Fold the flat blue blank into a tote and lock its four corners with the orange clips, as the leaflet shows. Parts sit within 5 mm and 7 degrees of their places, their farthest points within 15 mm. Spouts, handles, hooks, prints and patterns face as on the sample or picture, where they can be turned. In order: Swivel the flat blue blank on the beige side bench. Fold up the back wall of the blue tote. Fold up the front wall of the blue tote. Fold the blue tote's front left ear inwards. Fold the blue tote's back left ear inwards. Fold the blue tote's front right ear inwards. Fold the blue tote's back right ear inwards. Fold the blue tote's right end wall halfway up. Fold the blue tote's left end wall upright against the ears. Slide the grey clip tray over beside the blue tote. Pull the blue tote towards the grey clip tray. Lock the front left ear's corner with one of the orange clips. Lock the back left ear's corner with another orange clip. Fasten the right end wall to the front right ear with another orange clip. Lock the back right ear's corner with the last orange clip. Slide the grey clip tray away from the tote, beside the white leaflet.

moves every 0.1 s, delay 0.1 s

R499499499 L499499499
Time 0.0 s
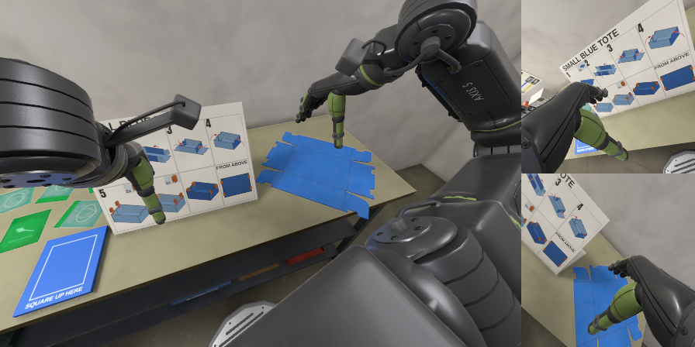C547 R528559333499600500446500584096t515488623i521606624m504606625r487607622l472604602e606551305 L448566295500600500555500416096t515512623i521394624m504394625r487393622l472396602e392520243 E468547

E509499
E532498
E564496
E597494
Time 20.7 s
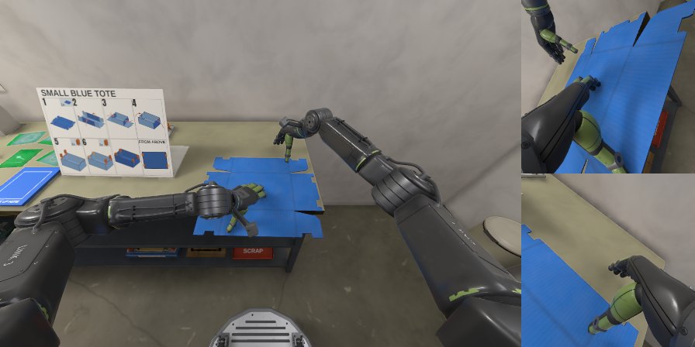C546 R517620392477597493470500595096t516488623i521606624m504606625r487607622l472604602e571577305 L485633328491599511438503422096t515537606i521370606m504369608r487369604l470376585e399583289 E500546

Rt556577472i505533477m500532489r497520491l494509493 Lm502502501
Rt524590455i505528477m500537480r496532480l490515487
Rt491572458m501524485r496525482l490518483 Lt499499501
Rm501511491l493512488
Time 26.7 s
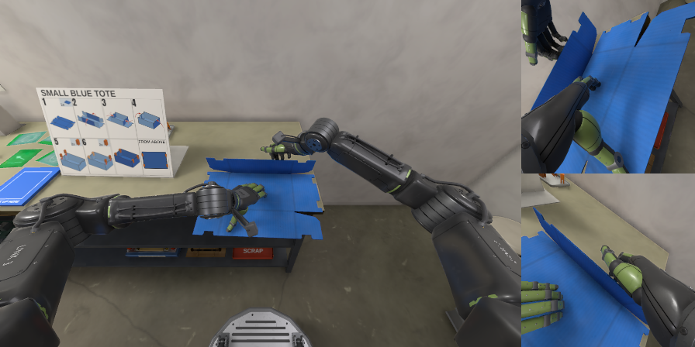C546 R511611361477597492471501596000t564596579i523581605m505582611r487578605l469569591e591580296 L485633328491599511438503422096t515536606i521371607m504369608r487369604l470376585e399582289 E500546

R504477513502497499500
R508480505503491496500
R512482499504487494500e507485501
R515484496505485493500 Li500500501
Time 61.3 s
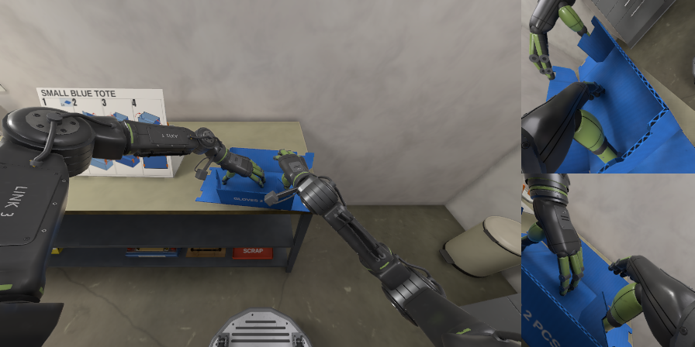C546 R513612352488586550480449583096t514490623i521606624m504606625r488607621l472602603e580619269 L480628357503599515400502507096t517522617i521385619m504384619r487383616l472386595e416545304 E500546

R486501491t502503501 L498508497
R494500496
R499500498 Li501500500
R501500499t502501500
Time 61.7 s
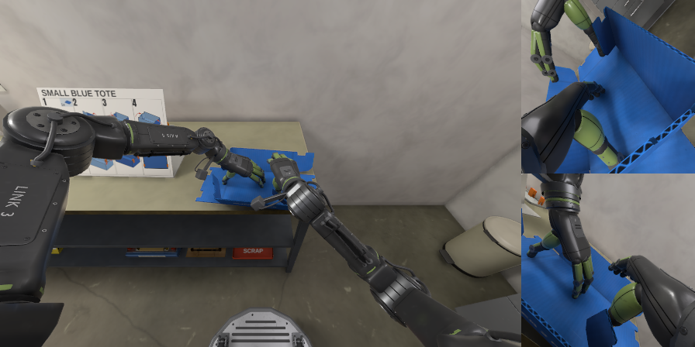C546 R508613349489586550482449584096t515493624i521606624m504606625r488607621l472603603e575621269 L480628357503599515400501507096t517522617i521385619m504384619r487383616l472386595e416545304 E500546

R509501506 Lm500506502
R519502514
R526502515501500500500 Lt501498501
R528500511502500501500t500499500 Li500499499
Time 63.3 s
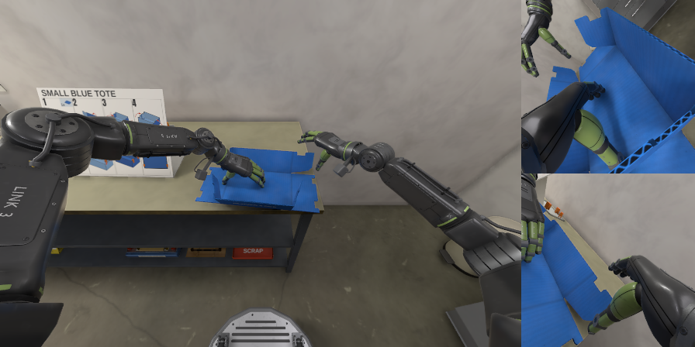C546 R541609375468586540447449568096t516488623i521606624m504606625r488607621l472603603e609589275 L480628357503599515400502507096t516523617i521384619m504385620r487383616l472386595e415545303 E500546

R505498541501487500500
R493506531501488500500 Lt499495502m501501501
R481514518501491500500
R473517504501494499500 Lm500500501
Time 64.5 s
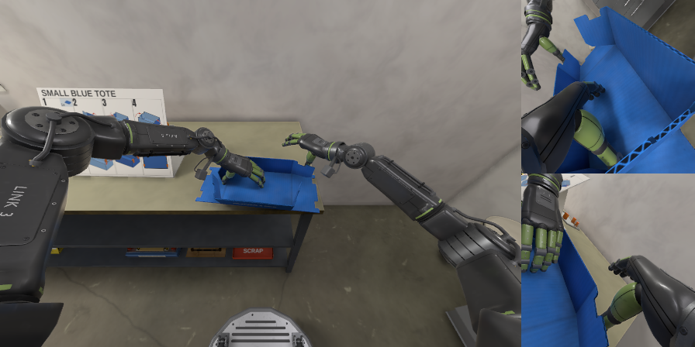C546 R527612373465586538440449562096t513488623i521606624m504606625r488607621l472603603e602591281 L480628357502599514400501507096t516522617i521384618m504383619r487383616l472386595e415545303 E500546

R467499496500511501500
R468499506500511500500t503501501
R472500514499510500500t504502501 L499508498t498497501i500501499
R477501518499509500500
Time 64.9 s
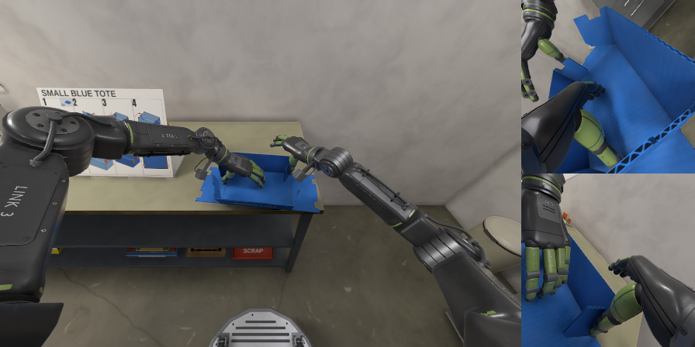C546 R514612372471586542451448570096t513485622i521606624m504606625r488607621l472603603e594599282 L480628357502599514400501507096t516522617i521384618m504383619r487383616l472386595e416545304 E500546

R483501518500507500500t504503501
R491500511500504500500t503503501 Lt497497501
Lt498497502i500497499m500501501
Rt500502501 Lt499495503i500499500
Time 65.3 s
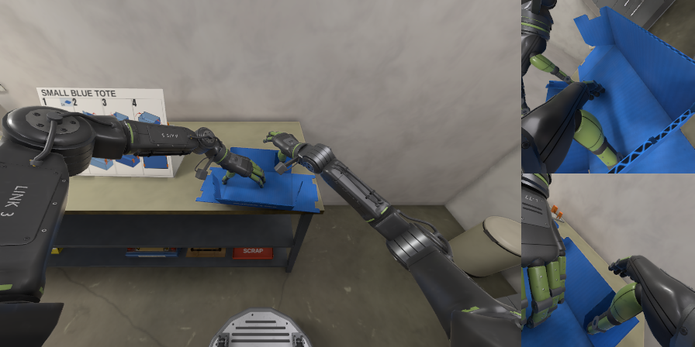C546 R508612378474586544457449574096t517487623i521606624m504606625r488607621l472603603e583602287 L480628357502599514400501507096t516522617i521385617m504383619r487383616l472386595e416545304 E500546

R502500498t500502501 Lt500491504i500501501m500502501
R508502491t499502501 L498508498t500491503
R514503483 Lt500492503
R518503481t499501500
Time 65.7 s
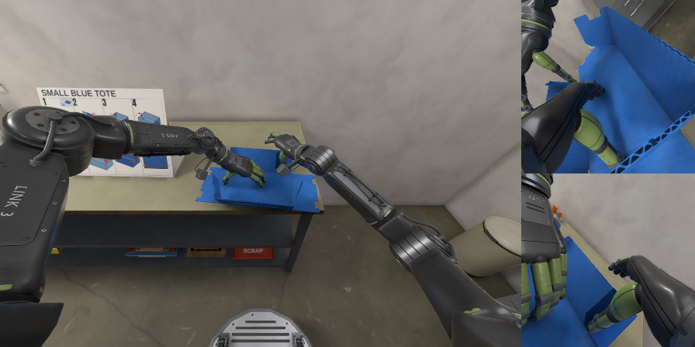C546 R511613375474586544457449574096t517489623i521606624m504606625r488607621l472603603e585603285 L480628357502599514400501507096t515522618i521384618m504384619r487383616l472386595e416545304 E500546

R519502484501500501500t499500500 Lt500494503
R522499491502500501500 Lt500494502
R524496497503500502500t499499500
R525495501504500502500t499499500
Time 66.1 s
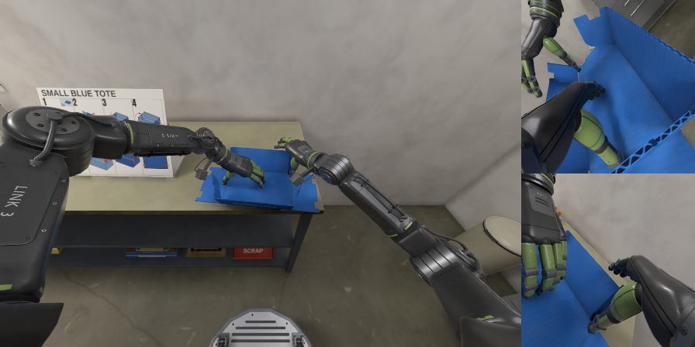C546 R520613370473585546458447573096t516489623i521606624m504606625r488607621l472603603e593604278 L480628357502599514400501507096t516522618i521385618m504384619r487383616l472386595e416545304 E500546

R523495501504500502500 Lm500501501
R514496501t500499500 Lt499495503
R504498500 Li500500499
Lt500495502
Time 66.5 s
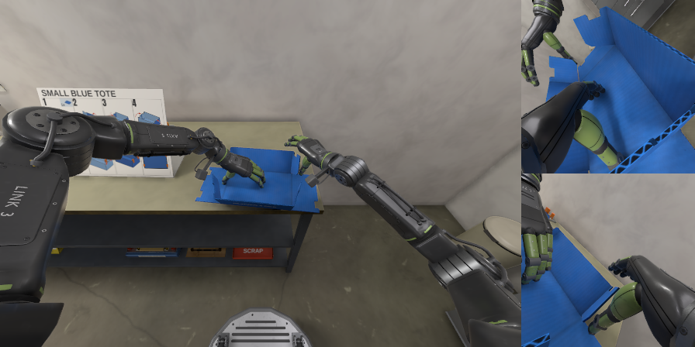C546 R527611371471582550459443571096t515488623i521606624m504606625r488607621l472603603e600602274 L480628357502599514400501507096t516523618i521385618m503384619r487383616l472386595e415545304 E500546

hold
Lt500493503i500500501
Lt500490503i500502501m500502501
Lt500489504
R499499499 Lt500490504
Lt500491503
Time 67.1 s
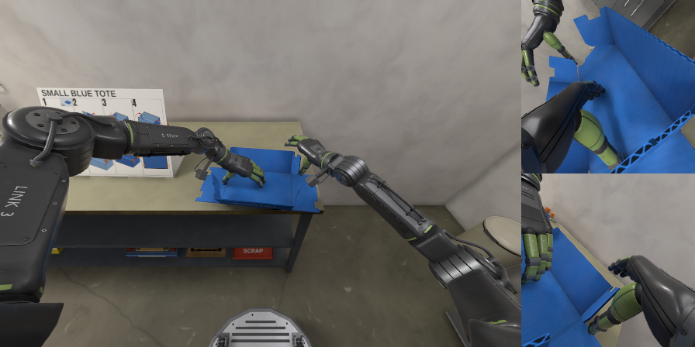C546 R527611371471582550459443571096t515488623i521606624m504606625r488607621l472603603e600602274 L480628357502599514400501507096t515522618i521386618m504384619r487383616l472386595e416545304 E500546

hold
hold
R509496483501497501500 L501502497498500499500t500490504
R519492467502494501500e535483474 L505497495497500499500
R524490460502493501500e541475468 L518495487493500500500
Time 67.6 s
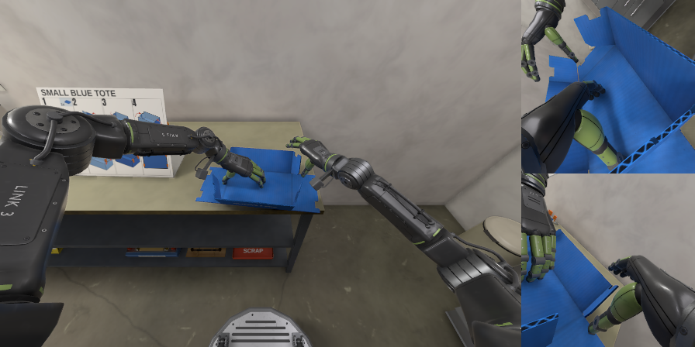C546 R530611366469581549457442569096t515488623i521606624m504606625r488607621l472603603e603601271 L481628356502599513400501507096t515520618i521386618m503384619r487383616l472386595e416544303 E500546

R524490459502493501500e538471466 L527495479490500500500t500494502
R523493459502494502500e534469465 L521497471492498500500t500508497i500498500m501498500
R521498461501495502500 L509498465494495500500
R517506465500500503500 L502498464496495500500t500508497i500498500
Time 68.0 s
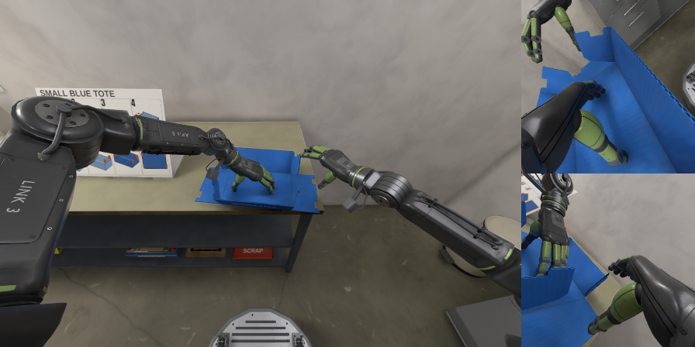C546 R540607349463579549453439563096t515488623i521606624m504606625r488607621l472603603e619589257 L489627346501600502400501504096t515518619i521385618m504385620r487383616l472386595e420542304 E500546

R514513469500506504500 L500498466497496499500
R512519471499508504500 L500500468497496500500
R513521472499509504500 L500499469497496500500
R513520475499509504500 L501499470497497500500
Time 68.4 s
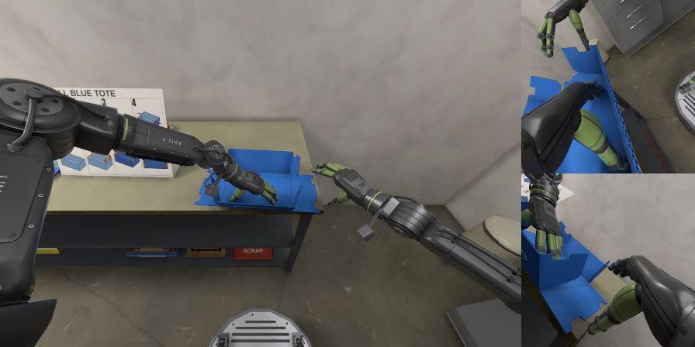C546 R547613336462577552461436567096t515488623i521606624m504606625r488607621l472603603e624590240 L490627332501600497400501497096t514522618i521384618m504384620r487383616l472386595e417535302 E500546

R508513484 L500499472
R502504494 L499499477
L498499487
L499499499501500500500
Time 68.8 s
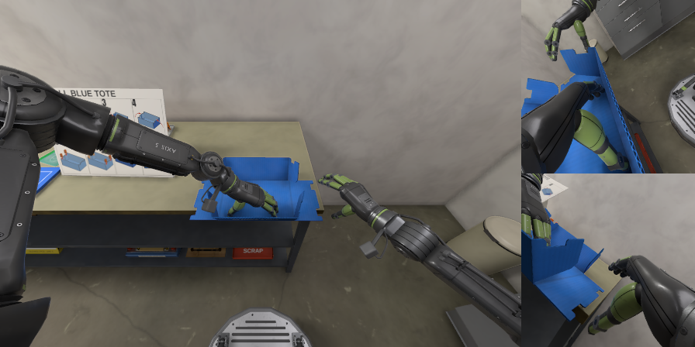C546 R550618331464576554468436569096t515488623i521606624m504606625r488607621l472603603e621595229 L490627321501600495400501495096t515522617i521384618m504384620r487383616l472386595e416530300 E500546

L497499517504500500500
L496499531508500500500
L495499536510500499500
L495499535510500499500
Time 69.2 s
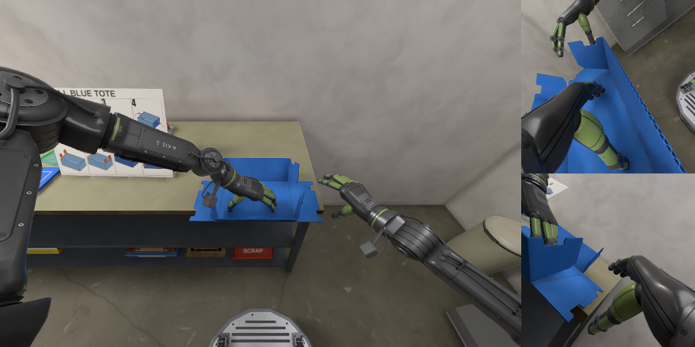C546 R550618331464576553468436570096t515488623i521606624m504606625r488607621l472603603e621595229 L489627331501600503400501495096t515522617i521384618m504384620r487383616l472386595e416531300 E500546

L495501530508500500500
L497504522506500500500
L499507511504500500500
L499509503
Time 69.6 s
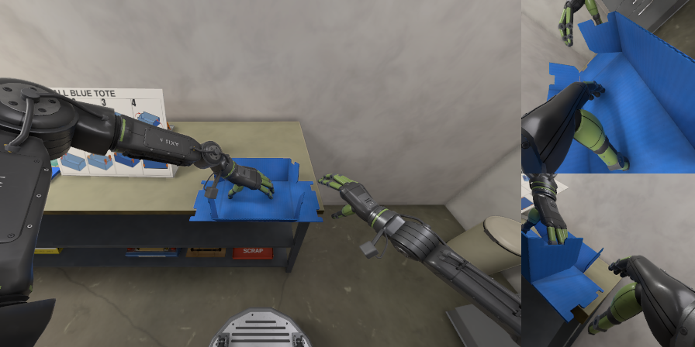C546 R550618331464576553468436570096t515488623i521606624m504606625r488607621l472603603e621595228 L488628343501599513400502495096t515523617i521384618m504384620r487383616l472386595e416535301 E500546

hold
L498507499t499499500m499500500
hold
hold
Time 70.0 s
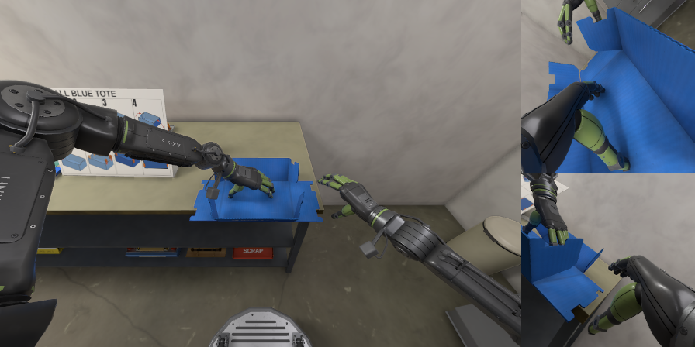C546 R550618331464576553468436569096t515488623i521606624m504606625r488607621l472603603e621595229 L488628344501599515400502495096t515523617i521384618m505384619r487383616l472386595e417536303 E500546

Lt500499500m499500501
hold
R497507499503504501500 L499507499
R495519497506510503500 L499508499m498500501
R493526496508513503500 L499509499t500498501
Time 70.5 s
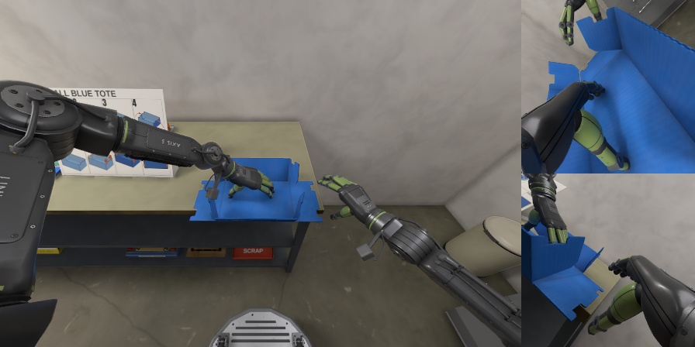C546 R549620331465574557471433569096t515488623i521606624m504606625r488607621l472603603e619599227 L488628344501599515400502496096t515523617i521384618m505383619r487383616l472386595e417536302 E500546

R490525498507514502500 Lt501498501
R485519503505513501500
R480514509503512500500 Lt500498501
R480504510502509500500
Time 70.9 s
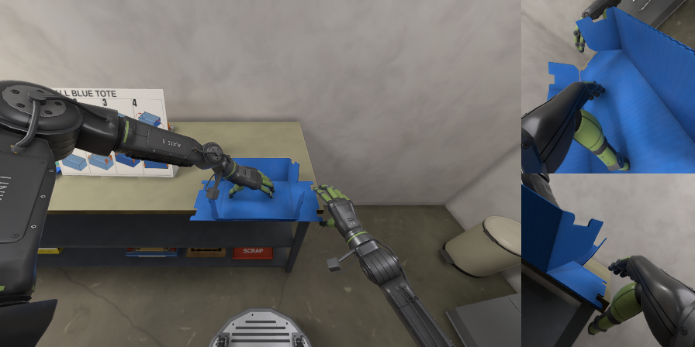C546 R545629332476567570487426566096t515488623i521606624m504606625r488607621l472603603e593621214 L488628344501599515400502496096t515523617i521384618m503383619r487383616l472386595e417536303 E500546

R484494508501506501500 Lm500501502
R490484505500503500500 Lt500497501i500501501
R495477503499501500500t501502501
R497472503497498500500t501503501
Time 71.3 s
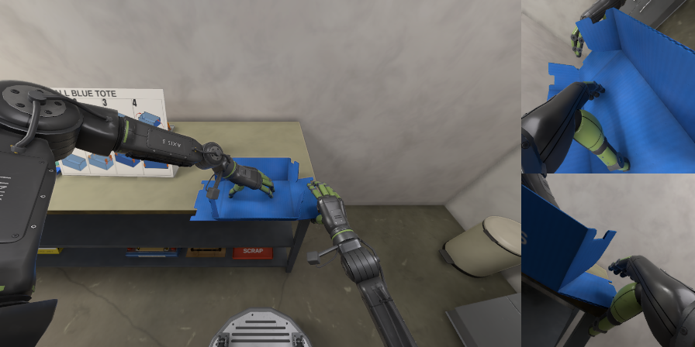C546 R540626334482567572492426567096t514486622i521606624m504606625r488607621l472603603e576629214 L488628344501599515400502495096t515523617i521384618m502383620r487383616l472386595e417536303 E500546

R496471504496496500500 Lt500497501i500501500m502501501
R492472505495495499500t500504501 Lm503502501
R488474505493495499500t500505502e520495535
R483476506492494499500 Lm504503501
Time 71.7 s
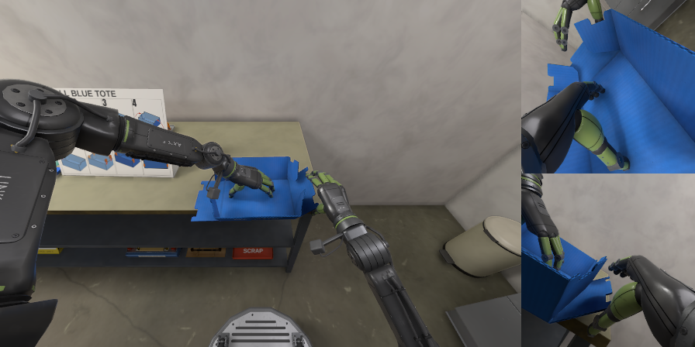C546 R537615335479571567488430570096t516486622i521606624m504606625r488607621l472603603e582628223 L488628344501599515400502494096t515522617i521385618m501382620r487383616l472386595e417535303 E500546

R479480507491493498500t500505502 Lm505503501
R476485506490491498500t500503501
R475488505490491498500 Lt499497501
R474492505492492498500t501500500 Lm504504501
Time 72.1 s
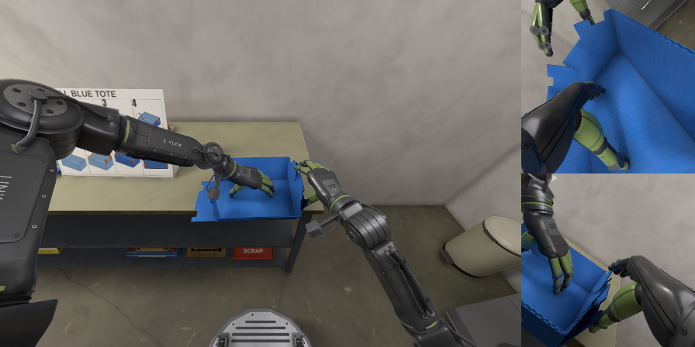C546 R528608337474580554478440577096t514490624i521606624m504606625r488607621l472603603e587626241 L488629344501599515400501494096t516522617i521385618m503382619r487383616l472386595e418535303 E500546

R472495504494494498500
R479497502496496498500t502499500
R490498500 Lm503505501
R504500499501500501500t507502501 Li501500500m503505502
